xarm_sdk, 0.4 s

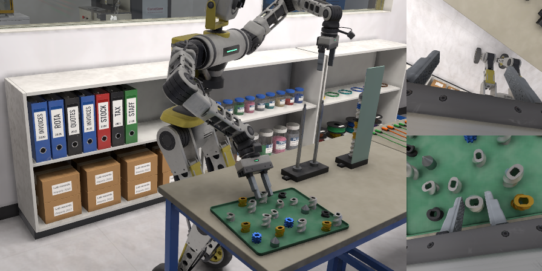R 460 -335 34, 60 -30 -74, -45 -89 0, 35. L 378 317 332, 0 0 -100, 0 -100 0, 110. Base. Camera 1030 -1572 741, -51 78 -36, 83 56 4
right.set_servo_cartesian([460.0, -335.3, 33.7, -180.0, -42.4, -26.9])
right.set_gripper_position(274)
left.set_servo_cartesian([378.3, 316.9, 332.3, 180.0, 0.0, 0.0])
left.set_gripper_position(850)
base.move(0.0, 0.0, 0.0)

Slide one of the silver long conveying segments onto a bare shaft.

right.set_servo_cartesian([459.6, -335.4, 26.1, -179.8, -42.3, -27.0])
left.set_servo_cartesian([378.2, 316.8, 332.5, 180.0, 0.0, 0.0])
